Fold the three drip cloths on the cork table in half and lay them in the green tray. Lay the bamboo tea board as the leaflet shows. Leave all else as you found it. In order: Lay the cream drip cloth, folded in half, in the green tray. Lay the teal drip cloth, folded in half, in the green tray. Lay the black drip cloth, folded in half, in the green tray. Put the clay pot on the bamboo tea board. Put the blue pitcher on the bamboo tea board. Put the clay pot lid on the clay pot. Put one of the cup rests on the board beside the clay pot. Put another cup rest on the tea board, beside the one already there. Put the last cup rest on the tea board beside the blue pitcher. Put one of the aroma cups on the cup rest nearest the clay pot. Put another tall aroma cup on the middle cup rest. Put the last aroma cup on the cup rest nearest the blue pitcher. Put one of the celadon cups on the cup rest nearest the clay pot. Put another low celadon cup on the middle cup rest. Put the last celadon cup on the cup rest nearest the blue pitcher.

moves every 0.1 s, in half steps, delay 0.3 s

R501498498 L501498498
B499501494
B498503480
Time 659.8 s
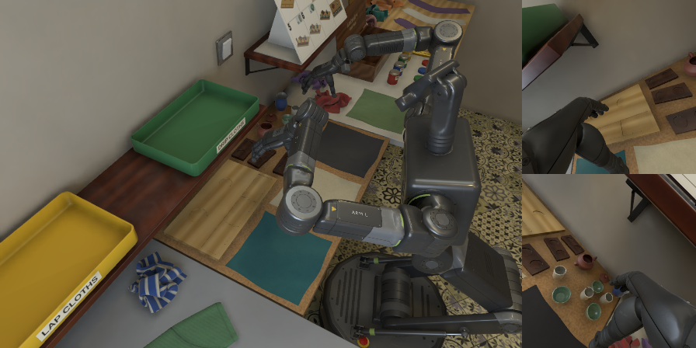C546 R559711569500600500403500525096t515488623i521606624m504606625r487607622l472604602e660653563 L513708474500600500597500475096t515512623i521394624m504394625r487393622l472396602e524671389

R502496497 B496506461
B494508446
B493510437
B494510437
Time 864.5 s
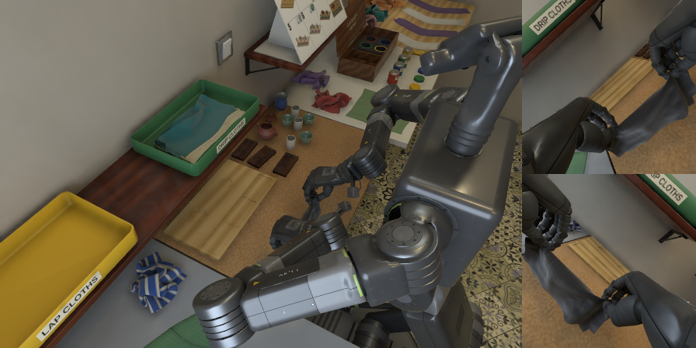C546 R542719438489599501406489533000t517549621i525559625m504555623r488553622l473555610e604676502 L520718400494599509575511435000t518450620i526443625m504448624r487450621l473448609e486661324

R497504500 L497502500
R493508502498500499500 L495506504
R489514504 L488510506500500497500
R487516508500500497500 L487512508
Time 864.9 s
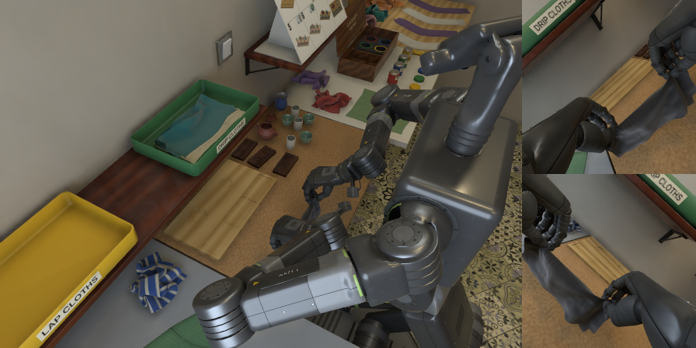C546 R542719438489599501406489533000t517549621i525559625m504555623r488553622l473555610e604676502 L520718400494599509575511435000t518450620i526443625m504448624r487450621l473448609e486661324

R484518511500500497500 L484514508497500498500
R483518510 L484516508
R484516511500500497500 L483514510498500499500
R486516509 L483514510500500497500e497492500
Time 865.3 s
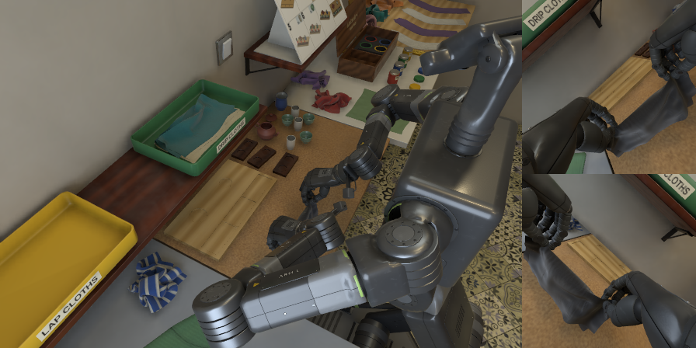C546 R540722440491600501406491533000t517549621i525559625m504555623r488553622l473555610e605676502 L518720401495600508575509435000t518450620i526443625m504448624r487450621l473448609e486660323

R484514508498500499500 L484512511
R484514508498500499500 L483512510498500499500
R483512510 L483512510
R483510510 L482512511
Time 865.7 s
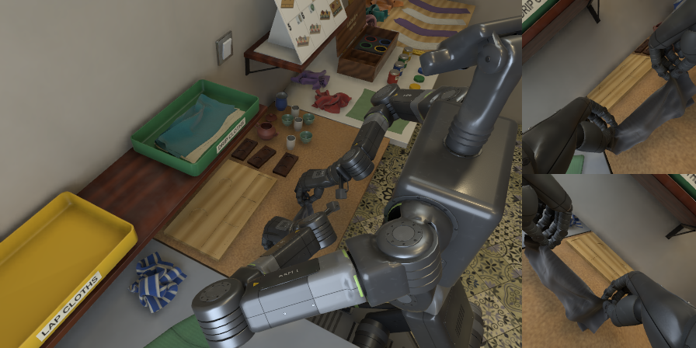C546 R537726441492600500406493533000t517549620i525559625m504555623r488553622l473555610e604676502 L515723403496600507575507435000t518450620i526443625m504448624r487450621l473448609e486660323

R483510510500500500500e493492502 L482514511
R483508510 L482512511
R484508511 L480512510498500499500
R486510509498500499500 L480512510
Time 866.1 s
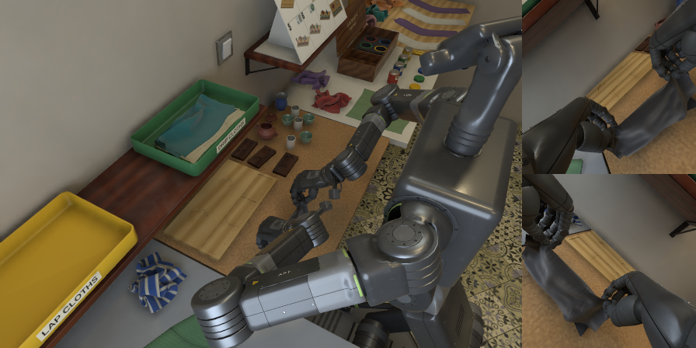C546 R534728443493600500406493533000t517549620i525559625m504555623r488553622l473555610e604676502 L511726405497600506575507435000t518450620i526443625m504448624r487450621l473448609e486659324

R486510509 L480514510
R484510508 L483514510
R484510508 L483514510501500498500
R483512510501500498500 L483514510
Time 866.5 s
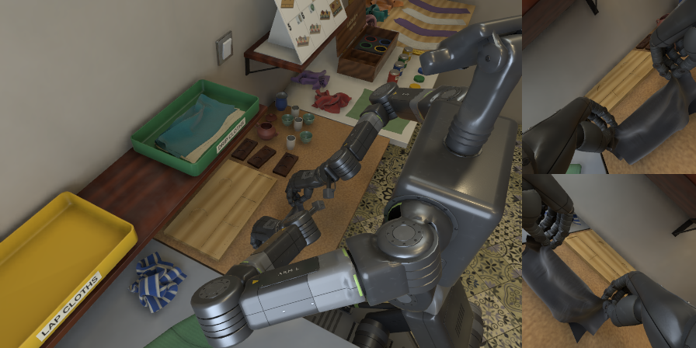C546 R530730445494600499406494533000t517549620i525559625m504555623r488553622l473555610e603674502 L507729407497600505575506435000t518450620i526443625m504448624r487450621l473448609e486659324

R483512510 L483516510e498498509
R483512510 L486516509
R484512508 L484516508498500499500
R484512511 L485518506
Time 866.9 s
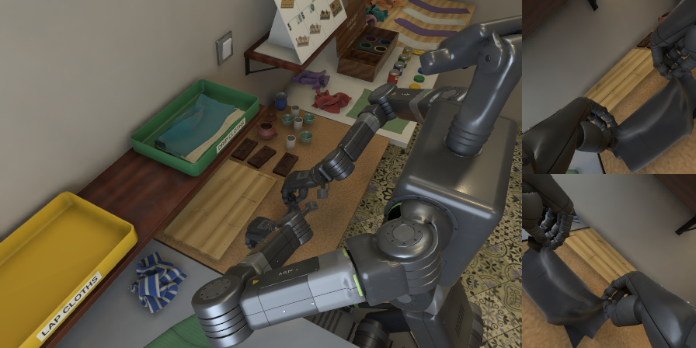C546 R527733447495600500406495533000t517549620i525559625m504555623r488553622l473555610e602675502 L503732409498600506575505435000t518450620i526443625m504448624r487450621l473448609e486660324

R486512509498500499500 L486518509
R486512509 L486518509
R485514506 L486518509
R487514508 L485518506
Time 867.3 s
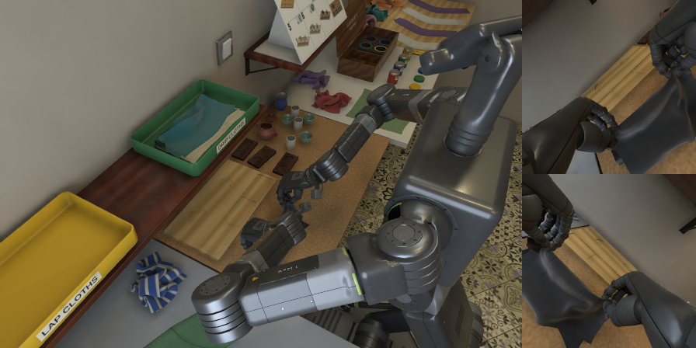C546 R524736449495600500406495533000t517549620i525559625m504555623r488553622l473555610e601675501 L500736411499600505575504435000t518450620i526443625m504448624r487450621l473448609e486660326

R488514506 L487518508
R488514506500500500500 L488518506
R488514506e490498497 L488520506
R490514507 L490520507
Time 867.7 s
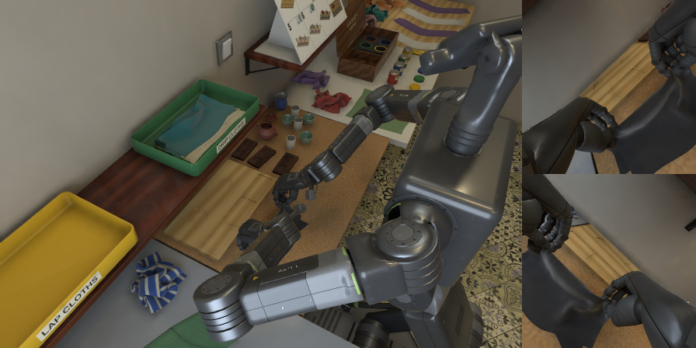C546 R521739451495600499406496533000t517549620i525559625m504555623r488553622l473555610e600676501 L497740413499600505575504434000t518450620i526443625m504448624r487450621l473448609e486661327

R490514507 L490520507
R491516506 L488520506
R491516506 L488520506
R491516506 L489520504
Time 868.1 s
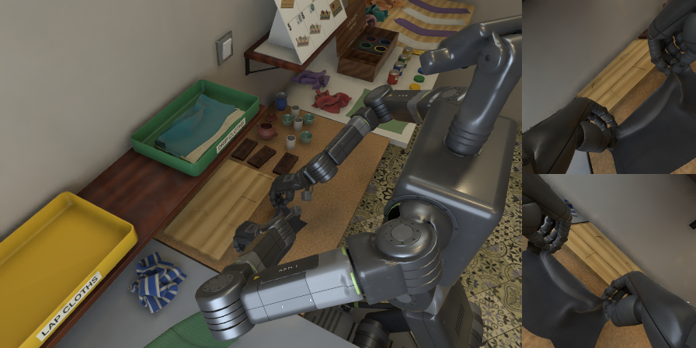C546 R518742452496600499406496533000t517549620i525559625m504555623r488553622l473555610e598676500 L495744415499600505575504435000t518450620i526443625m504448624r487450621l473448609e487663329

R492514504 L492518504500500500500e500504513
R493512502 L494514505
R496508502 L495510504
R499506502 L497508500
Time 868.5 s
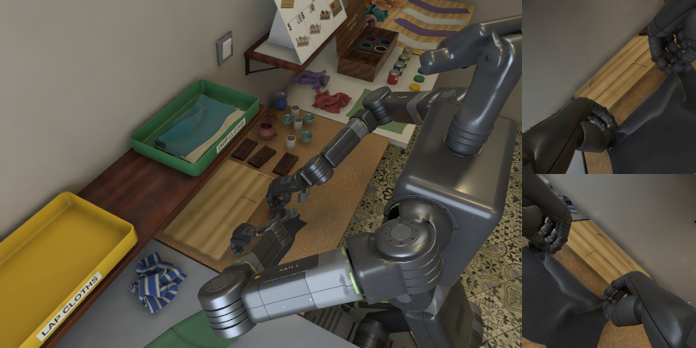C546 R516746454496600499406496533000t517549620i525559625m504555623r488553622l473555610e597677499 L492749416499600505575504434000t518450620i526443625m504448624r487450621l473448609e487665330

R500502500 L498504499
L500500500
hold
hold
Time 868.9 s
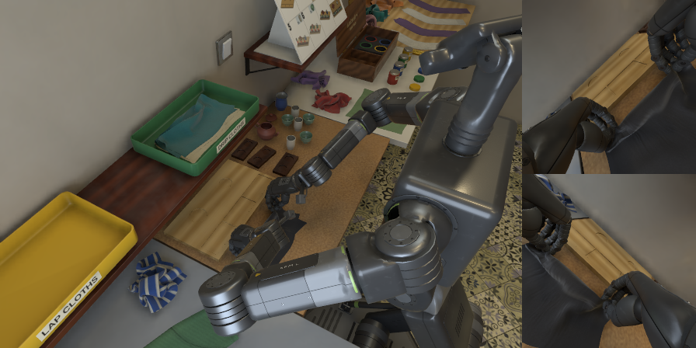C546 R515748454496600499406496533000t517549620i525559625m504555623r488553622l473555610e597678498 L491751416499600505575504434000t518450620i526443625m504448624r487450621l473448609e487666332

hold
hold
L504496498
R504498498
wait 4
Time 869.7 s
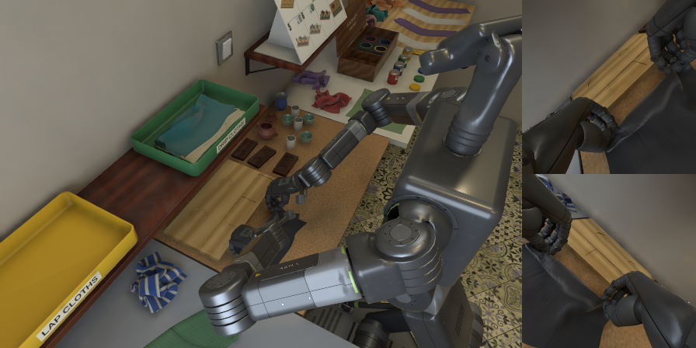C546 R515748454496600499406496533000t517549620i525559625m504555623r488553622l473555610e597678498 L491751417499600505575504434000t518450620i526443625m504448624r487450621l473448609e487666332

hold
Li494520492
L500498500t500485493i495516494m500504498r500498500l500498500
Lt499501500i497507497m500498500r500494500l500495500
L497498500t499514504i498499500m500493502r500492500l498491500
Lt498514504i497501499m500494501l500494500
Lt498520504i497495499m500491501r500492500l500493500
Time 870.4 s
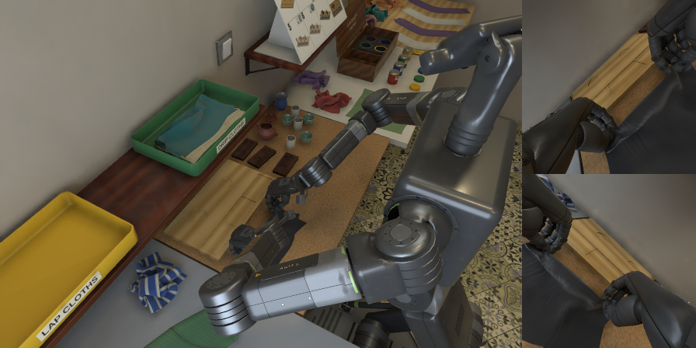C546 R515748454496600499406496533000t517549620i525559625m504555623r488553622l473555610e597678498 L491751416499600505575504435000t517450620i523442626m504448624r487449621l473448609e487666332

L500496500t499511501i499495499m500494500l501494500
Lt500505500i500496500m500496500
hold
hold
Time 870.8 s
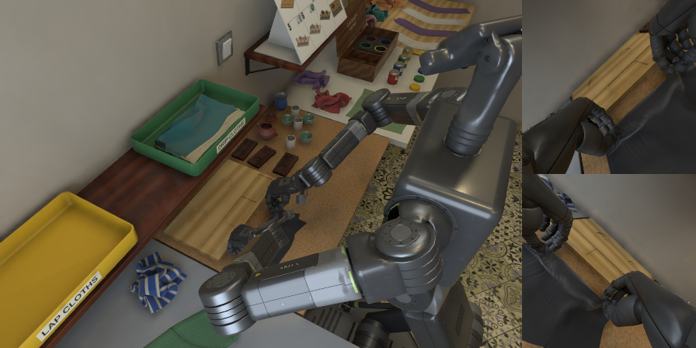C546 R515748454496600499406496533000t517549620i525559625m504555623r488553622l473555610e597678498 L491751417499600505576504435009t515465624i521442625m504441625r487441621l472439609e487666332

Lt500502500i501497500m500497500r500497500l500497500
L503496500t500503500
L503492500i500497500r500497500l500497500
L501486498t500505500i500495500m500496500r500495500l500495500
L501480498t500503500i500497500m500498500r500497500l500497500
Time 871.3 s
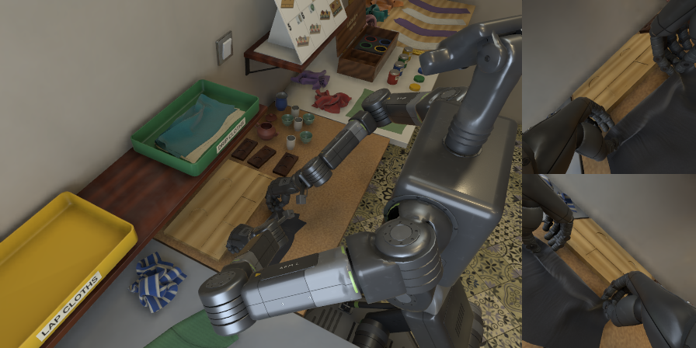C546 R515748454496600499406496533000t517549620i525559625m504555623r488553622l473555610e597678498 L491751417499600505575504435019t515470624i521437625m504436625r487436621l473434609e487666332

L501478498t500505500i500495500m500495500r500495500l500495500
L503478500t500502500i500497500m500497500r500498500l500498500
L504482498t500504500i500496500m500496500r500496500l500496500
L501486498
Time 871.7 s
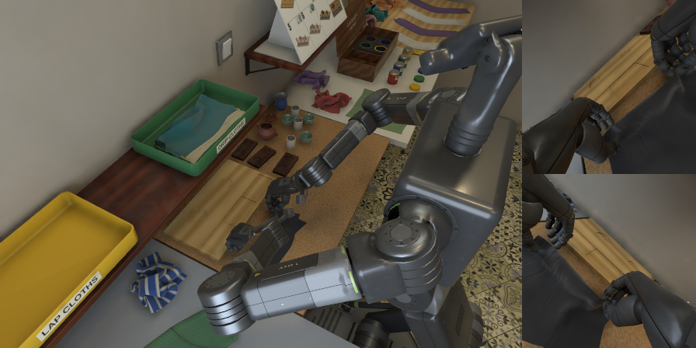C546 R515748454496600499406496533000t517549620i525559625m504555623r488553622l473555610e597678498 L491749417499600505575504435028t515475624i521432625m504432625r487431621l473429609e487665331

L501490498
hold
hold
hold
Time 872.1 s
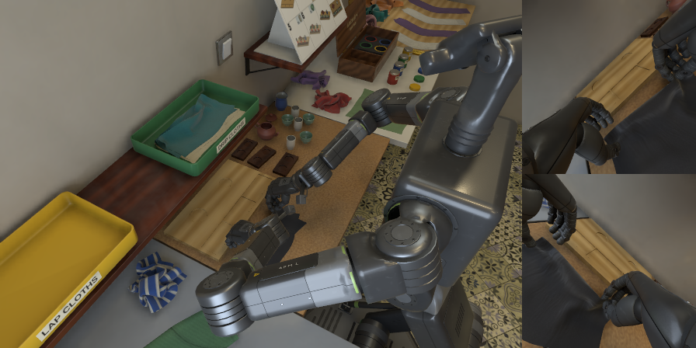C546 R515748454496600499406496533000t517549620i525559625m504555623r488553622l473555610e597678498 L491745417499600505575504435036t514479624i521428625m504428625r487427621l473425609e486663331

L500500500t501499500i500501500r500501500l500501500
L499502502t501498500i500502500m500502500r500502500l500502500
L499504502t501495500i500501500m500501500
L499508502t501489498i500504499m500502499r500503500l500503500
L497512500t500499500i500500501m500500501
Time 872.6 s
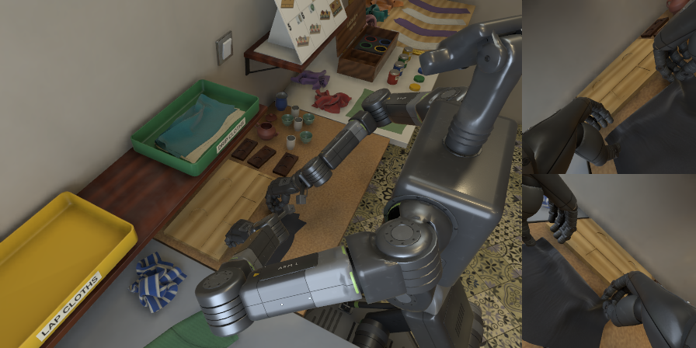C546 R515748454496600499406496533000t517549620i525559625m504555623r488553622l473555610e597678498 L491745417499600505576504435037t515479624i521428625m504427625r487427621l473425609e486663331

L496516502t500493499i500504500m500503500r500503500l500503500
L499518502t499503501i500500501m500501500
L500520500t500498500i500503500m500502500e503508510
L501520498t501489497i500507498m500504499
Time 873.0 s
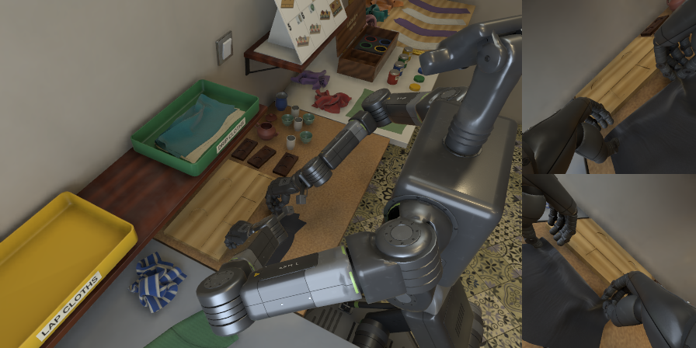C546 R515748454496600499406496533000t517549620i525559625m504555623r488553622l473555610e597678498 L490747417499600505575504435028t516473624i521430625m504429625r487430621l472428609e487664331

L501520498t500502500i500501500m500502500
L501518498
L501512498
hold
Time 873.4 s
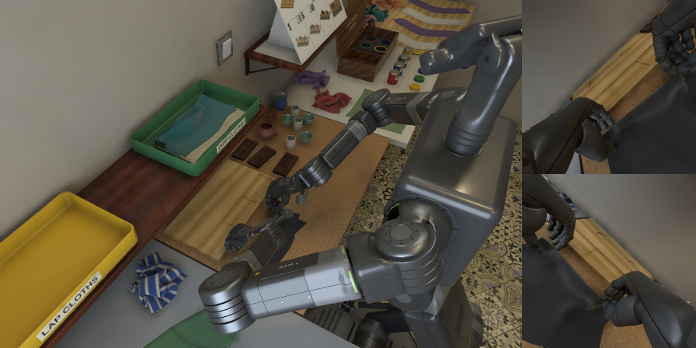C546 R515748454496600499406496533000t517549620i525559625m504555623r488553622l473555610e597678498 L490751418499600505575504435018t516466623i521435624m504432625r487432621l472429609e487666332

L504504498t500503501
hold
Lt500504501
L502504497
Lt501500500i500502499r500504500l500504500
L501504498t501493499i500505499m500502500r500506500l500506500
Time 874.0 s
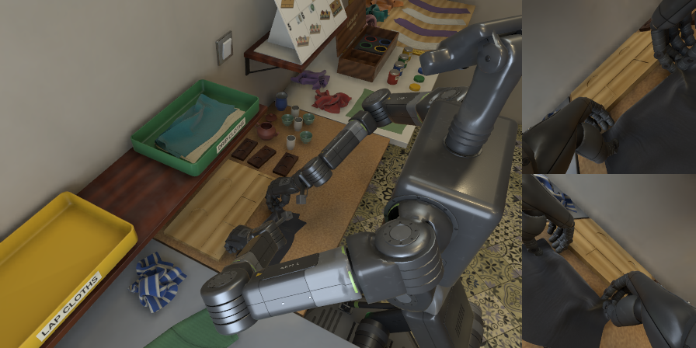C546 R515748454495600499406496533000t517549620i525559625m504555623r488553622l473555610e597678498 L490753418499600505575504435024t515472624i521432626m504433625r487432621l472429609e488667333

Lt502484496i499510498m500504499
L498504499500500503500t503474491i499514496m500507498
Lt504472488i499516495m500509497r500503500l500503500
L499500502t502483492i500511496r500504500l500504500
Lt502487494m500505499r500504500l500504500
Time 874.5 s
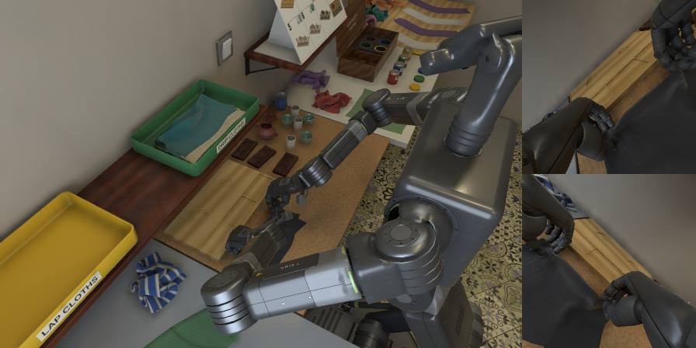C546 R515748454495600499406496533000t517549620i525559625m504555623r488553622l473555610e597678498 L490754418499600505575504435010t516462622i521439624m504435624r487437621l472435609e488667333

L499498502t502489496i500511497r500503500l500503500
Li499512496r500503500l500503500
L499498502t501491496i499511497m500502500r500503500l500503500
L499500502t501493498i499509498r500503500l500503500
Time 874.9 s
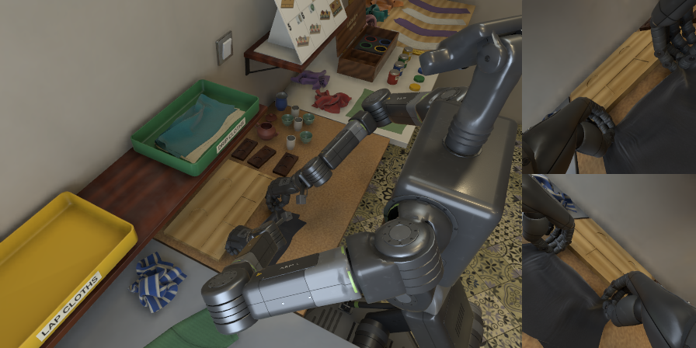C546 R515748454496600499406496533000t517549620i525559625m504555623r488553622l473555610e597678498 L489754418498600505575505434000t516454619i521442624m504443623r487442621l472440609e488668333

Lt501497500i500507499m500501501
Lt500500501i500505499m500500501r500502500l500502500
R500498500 Lt500501501i500504499r500502500l500502500
Lt500503501i500503499m500500501r500502500
Lt500504502m500499501
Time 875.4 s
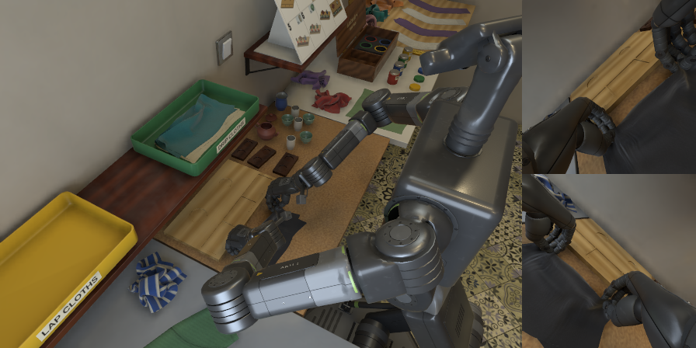C546 R515748454495600499406496533000t517549620i525559625m504555623r488553622l473555610e597678498 L489754419498600505575505434000t516456621i521443625m504444624r487446622l472444609e488668334

Lt500505502i500501500
Ll500501500
Lt500505502r500501500
hold
R501498498 Lt501501500i500503499m500501500
L502502497t501498499i499504498m500502499
L501502498t501493498i499507498m500503499
Lt502486494i499510496m500504498
L498502499t504478490i499515494m500506498
Lt504473486i499518492m501507497l500501500
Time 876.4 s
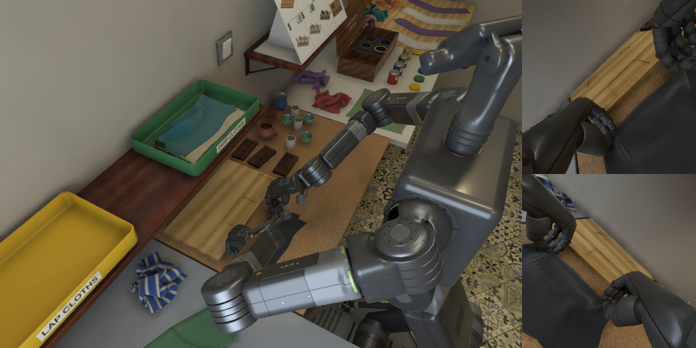C546 R515748454496600499406496533000t517549620i525559625m504555623r488553622l473555610e597678498 L488754419498600505575505434000t515457622i521444625m504444624r487448621l472446609e488668334

L498502499t505473485r500501500
Lt505472485i499519492m501507497
Ll501501500
Lr500501500
Lt504473485m500508496r500502500l500502500
hold
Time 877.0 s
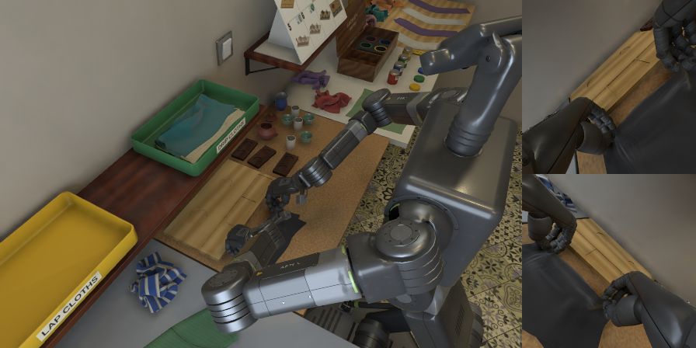C546 R515748454495600499406496533000t517549620i525559625m504555623r488553622l473555610e597678498 L488754419498600505575505434000t515455622i523445625m505446624r487449622l472447609e488668334

L503502500m500508496
hold
Lm500508496
hold
R500496500 L503496500
R501494498 L504490498502500501500
R501490498500500503500 L504480495i493518492
R503488500 L505472494t503473485
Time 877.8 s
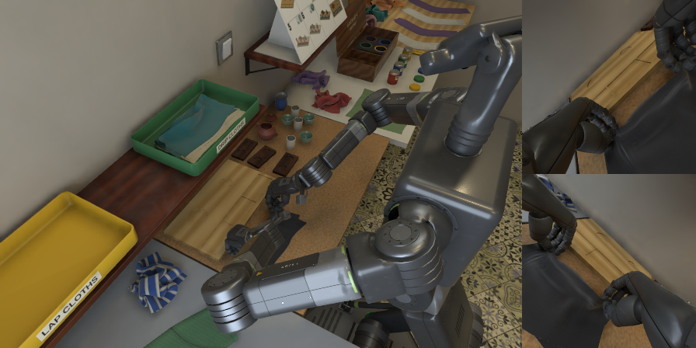C546 R515748454496600499406496533000t517549620i525559625m504555623r488553622l473555610e597678498 L488754419498600505575505435000t516454622i526447625m503447624r487451621l472449609e488667334

R503484500502500504500 L506466495502500501500e492480494
R503482500 L508466496m501508497r500501500l500501500
R503482500502500504500 L508468496502500501500i494519491
R503482500 L508470493
